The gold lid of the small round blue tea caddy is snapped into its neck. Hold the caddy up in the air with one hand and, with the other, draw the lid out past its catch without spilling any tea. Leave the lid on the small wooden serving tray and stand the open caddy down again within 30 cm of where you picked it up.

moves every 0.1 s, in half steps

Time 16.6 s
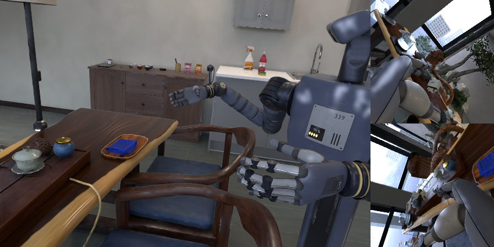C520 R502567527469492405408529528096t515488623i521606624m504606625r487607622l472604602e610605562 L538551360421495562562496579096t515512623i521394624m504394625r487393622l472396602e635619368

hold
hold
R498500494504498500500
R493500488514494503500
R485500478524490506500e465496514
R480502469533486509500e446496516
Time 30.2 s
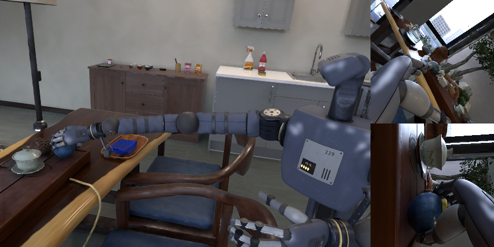C520 R383627507435562543431474433072t515502625i521590625m504589625r488585622l472589609e508595518 L538581360421495562562496579096t515512623i521394624m504394625r487393622l472396602e635649368

R503478497500498500500m500489499l500498500 L499496498501502502500
R508454493500494500500t502540495i499476499m500487499r500498500l500499500 L497494499503504501500
R515428488500490500500t502539495i499476498 L497492497503506503500
R524412474500486500500l500499500 L497488497503506503500
R535412457500484500500r500495500 L497486497506508504500
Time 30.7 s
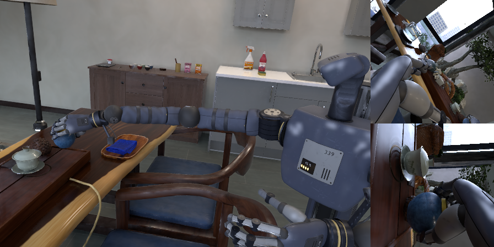C520 R387612502431562538437474427071t516502625i521590625m504588625r488584622l472587609e510591525 L536579360424492565565496575096t515512623i521394624m504394625r487393622l472396602e634648367

R541422439500484500500 L492486497506510504500
R547438426500484500500e508482525 L490484495506510504500
R551454416500484500500r500499500l500499500e507486519 L490482495506510504500
R553462411500484500500e504490509 L490480495508512505500
R553464411500484500500e501492502 L488478496508514505500
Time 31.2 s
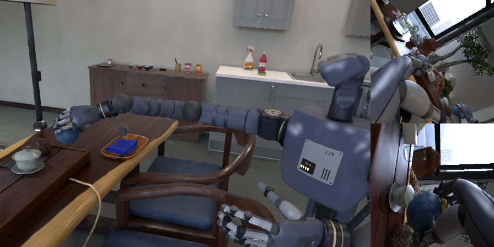C520 R400598480426562527449475418071t516502625i521590625m503587625r488582622l472585610e512587531 L533574359433484572574494567096t515512623i521394624m504394625r487393622l472396602e629644365

R553466411500484500500t500540494l500499500e499490496 L487480494507514506500
R556468412500484500500 L488482496507512506500
R559466413498484501500 L490482497508512505500e488486492
R562468416500484500500 L490482497508512505500e494484485
R565466419500484500500t499540494i499476498m501488498r500497499l500499500 L490484495508512505500e494484485
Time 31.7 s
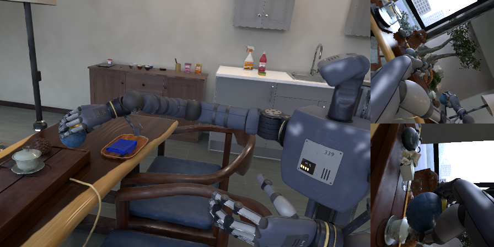C520 R415590456423562516462475411071t516502625i521590625m503588625r488583622l473584610e511585530 L530569358443475578582493557096t515512623i521394624m504394625r487393622l472396602e625640362

R570466419500484500500 L492484495509514507500e489484489
R572466425499484498500 L490486497507514506500
R575466428499484498500 L490484497507512506500
R578466431500484500500 L490484497508512505500e484484498
R582468434500484500500 L490484497508514505500e486482492
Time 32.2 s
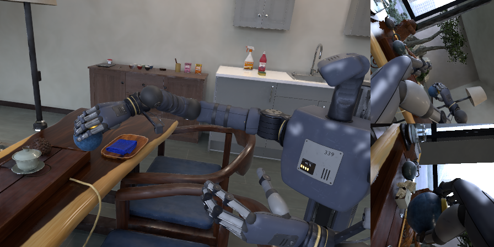C520 R436581436422562504475475406071t515502625i521590625m504588625r487582621l473583610e510583525 L528564357455466583589494546096t515512623i521394624m504394625r487393622l472396602e621636361

R583468438500484500500 L490484497508514505500e486482492
R584468440500484500500 L489484500508512505500e485482495
R587466443500484500500 L489484504507512506500e486484497
R590468446500484500500 L490486508507512506500e485486499
R591468448500484500500 L489488511508512505500e485488501
